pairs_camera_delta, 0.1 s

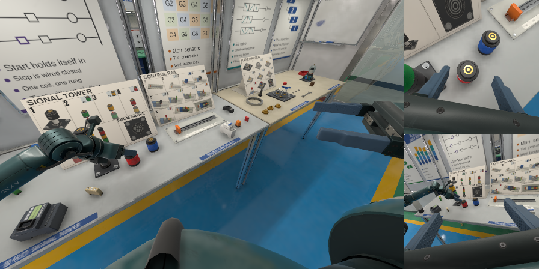R 239 -31 265, -86 -21 47, 50 -53 69, 110. L -306 64 525, 14 19 97, 97 14 -17, 76. Base. Camera 489, 0 -77 -64

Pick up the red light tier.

R: position x=+0 y=+0 z=+0 | L: position x=-1 y=+15 z=+30 rotation rx=-0.6 ry=+0.0 rz=-0.7 grip=-4 | base forward=+0 left=+0 turn_left=+0.0
